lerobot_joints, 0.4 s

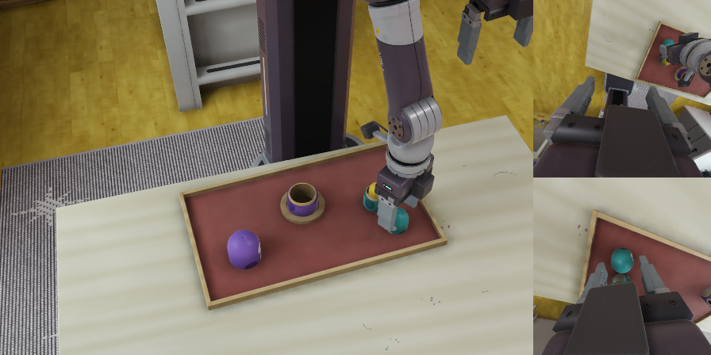R joints -7 84 3 65 0 27 -18, 542 -121 49, 0 -1 -100, 42 -91 1, 59. L joints -20 39 4 99 -1 37 20, 475 57 304, 0 0 -100, 0 -100 0, 94. Torso joints 884. Base. Camera 1114 -546 954, -62 20 -76, 37 93 -5
{"right_j1.pos": -7.2, "right_j2.pos": 84.0, "right_j3.pos": 3.2, "right_j4.pos": 65.0, "right_j5.pos": 0.0, "right_j6.pos": 27.1, "right_j7.pos": -17.8, "right_grip.pos": 63, "left_j1.pos": -19.6, "left_j2.pos": 39.3, "left_j3.pos": 3.6, "left_j4.pos": 99.4, "left_j5.pos": -0.9, "left_j6.pos": 37.3, "left_j7.pos": 20.3, "left_grip.pos": 100, "t1.pos": 883.6, "forward.pos": 0.0, "left.pos": 0.0, "turn_left.pos": 0.0}

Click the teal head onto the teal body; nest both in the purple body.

{"right_j1.pos": -7.1, "right_j2.pos": 85.8, "right_j3.pos": 3.2, "right_j4.pos": 63.4, "right_j5.pos": 0.2, "right_j6.pos": 26.5, "right_j7.pos": -18.0, "right_grip.pos": 63, "left_j1.pos": -19.6, "left_j2.pos": 39.3, "left_j3.pos": 3.7, "left_j4.pos": 99.5, "left_j5.pos": -0.9, "left_j6.pos": 37.3, "left_j7.pos": 20.3, "left_grip.pos": 100, "t1.pos": 883.7, "forward.pos": 0.1, "left.pos": 0.1, "turn_left.pos": 0.0}
